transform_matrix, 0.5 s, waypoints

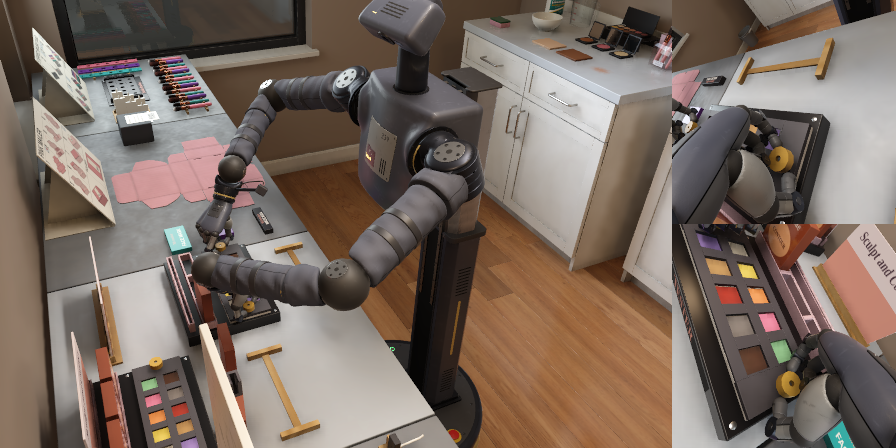R 469 -210 39, 0 -1 -100, 76 65 0, 19, tips 17 24 107, 17 70 107, 7 45 62, -10 43 55, -22 42 50. L 472 45 39, -1 1 -100, 72 69 0, 17, tips 18 -24 107, 17 -70 108, 6 -44 66, -10 -42 58, -22 -41 53. Base. Camera 727 1104 1019, -34 -75 -56, -91 41 1
right matrix: -0.646 0.764 0.003 0.469 0.764 0.646 -0.006 -0.210 -0.007 -0.001 -1.000 0.039; gripper: 0.019; thumb: 0.017 0.024 0.107; index: 0.017 0.070 0.107; middle: 0.007 0.045 0.062; ring: -0.010 0.043 0.055; little: -0.022 0.042 0.050
left matrix: -0.692 0.722 -0.007 0.472 0.722 0.692 0.009 0.045 0.011 0.001 -1.000 0.039; gripper: 0.017; thumb: 0.018 -0.024 0.107; index: 0.017 -0.070 0.108; middle: 0.006 -0.044 0.066; ring: -0.010 -0.042 0.058; little: -0.022 -0.041 0.053
base: 0.000 0.000 0.000

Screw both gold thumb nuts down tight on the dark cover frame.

right matrix: -0.973 0.229 0.005 0.471 0.229 0.973 -0.003 -0.210 -0.006 -0.001 -1.000 0.038; index: 0.017 0.071 0.109; little: -0.022 0.042 0.051
left matrix: -0.986 0.167 -0.004 0.473 0.167 0.986 0.005 0.046 0.005 0.004 -1.000 0.039; gripper: 0.018; thumb: 0.017 -0.024 0.107; index: 0.016 -0.070 0.108; middle: 0.006 -0.044 0.071; ring: -0.010 -0.041 0.062; little: -0.021 -0.039 0.057
